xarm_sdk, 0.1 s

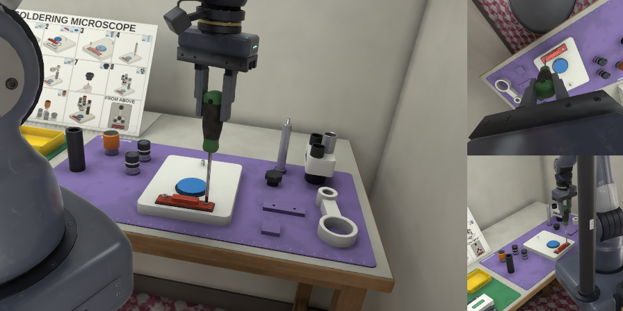R 406 -14 985, 0 0 -100, -19 98 0, 31. Base. Camera -58 -331 1177, 78 46 -43, 54 -84 9
arm.set_servo_cartesian([405.8, -13.6, 985.5, 180.0, -0.3, -169.0])
arm.set_gripper_position(240)
base.move(0.0, 0.0, 0.0)

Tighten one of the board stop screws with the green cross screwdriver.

arm.set_servo_cartesian([405.4, -13.8, 988.6, 179.9, 0.0, -168.3])
arm.set_gripper_position(166)
